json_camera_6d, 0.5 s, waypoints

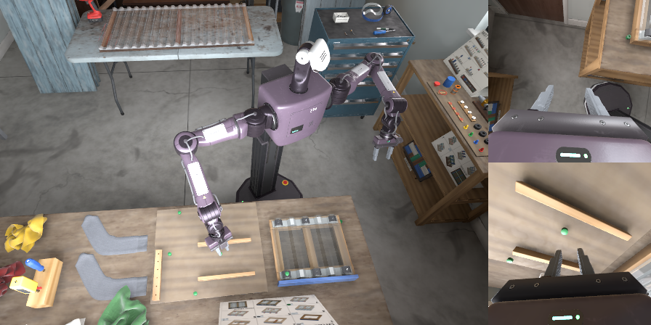R -96 402 1326, 14 74 66, 82 -46 34, 30. L 710 -28 1500, 5 84 55, -99 11 -8, 62. Base. Camera 1404, 2 -58 -82
{"right": {"position": [-0.096, 0.402, 1.326], "rotation": [-0.554, -0.495, 0.669, 0.821, -0.462, 0.336], "gripper": 0.030}, "left": {"position": [0.710, -0.028, 1.500], "rotation": [0.131, 0.539, -0.832, -0.990, 0.111, -0.084], "gripper": 0.062}, "base": [0.000, 0.000, 0.000]}

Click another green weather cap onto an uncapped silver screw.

{"right": {"position": [-0.113, 0.419, 1.358], "rotation": [-0.555, -0.502, 0.663, 0.821, -0.462, 0.337], "gripper": 0.030}, "left": {"position": [0.710, -0.027, 1.500], "rotation": [0.131, 0.539, -0.832, -0.990, 0.111, -0.084], "gripper": 0.062}, "base": [0.000, 0.000, 0.000]}
